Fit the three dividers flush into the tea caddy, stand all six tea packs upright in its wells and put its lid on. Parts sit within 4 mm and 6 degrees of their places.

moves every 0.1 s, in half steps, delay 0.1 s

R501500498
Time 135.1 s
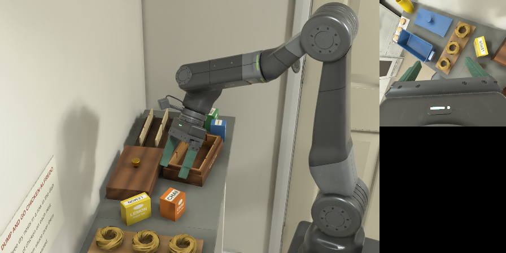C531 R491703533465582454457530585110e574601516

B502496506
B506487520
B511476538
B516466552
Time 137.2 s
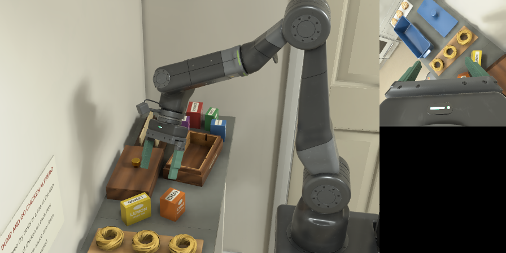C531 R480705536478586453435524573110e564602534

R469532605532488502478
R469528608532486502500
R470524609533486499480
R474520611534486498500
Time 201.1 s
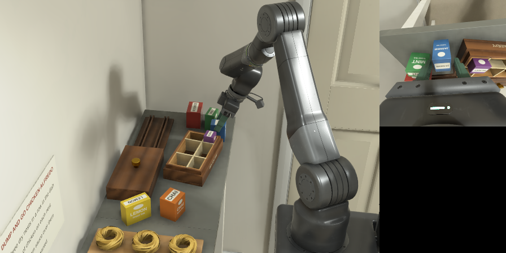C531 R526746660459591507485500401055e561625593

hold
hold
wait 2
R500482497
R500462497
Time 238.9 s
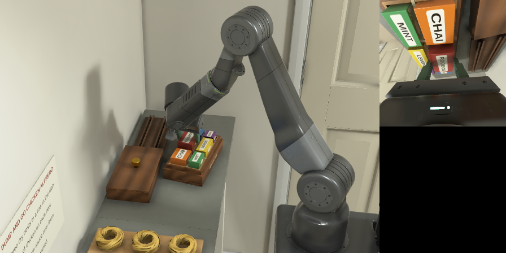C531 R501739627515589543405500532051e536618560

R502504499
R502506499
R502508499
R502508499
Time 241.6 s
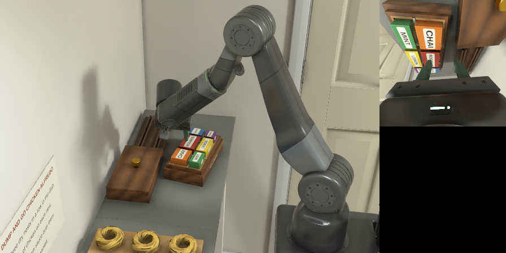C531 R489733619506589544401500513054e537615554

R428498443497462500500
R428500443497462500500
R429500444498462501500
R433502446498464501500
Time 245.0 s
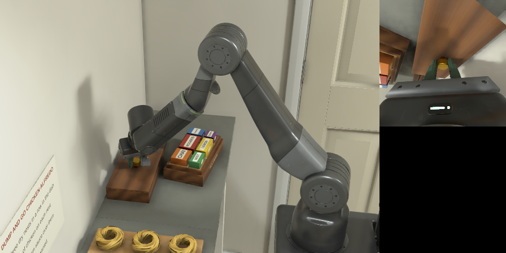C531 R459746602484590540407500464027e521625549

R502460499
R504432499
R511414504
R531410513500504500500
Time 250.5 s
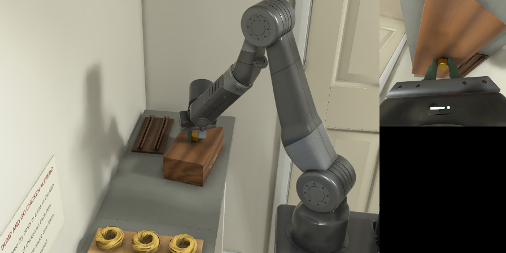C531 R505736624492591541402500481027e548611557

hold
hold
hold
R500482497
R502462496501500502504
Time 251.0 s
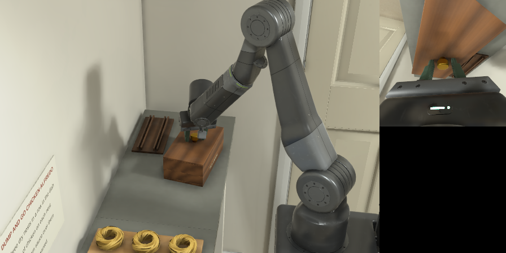C531 R506736624492591541402500481042e548611557

R504440486
R507426477500500500514
R508424462
R509434451500500500504
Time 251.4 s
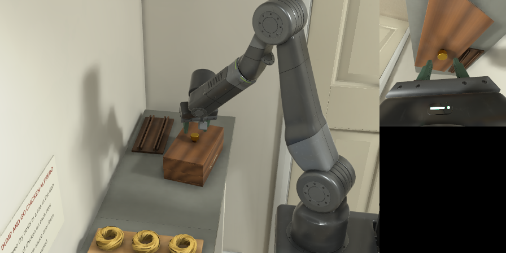C531 R506725622491590542402499481056e555606551

R510454456
R507470471
R504486486
hold
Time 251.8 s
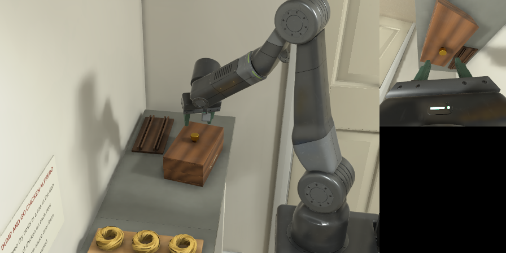C531 R508714613491590542402499481060e565602541

hold
hold
hold
hold
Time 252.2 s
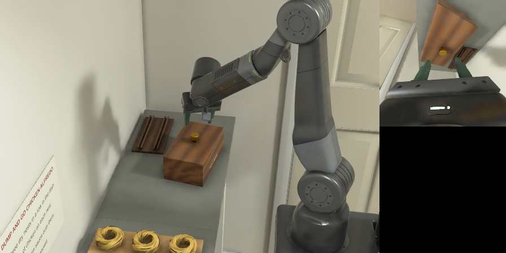C531 R508714613491590542402499481060e565602541

hold
hold
hold
hold
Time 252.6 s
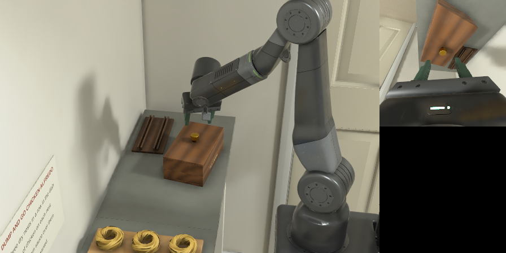C531 R508714613491591542402499481060e565602541

done
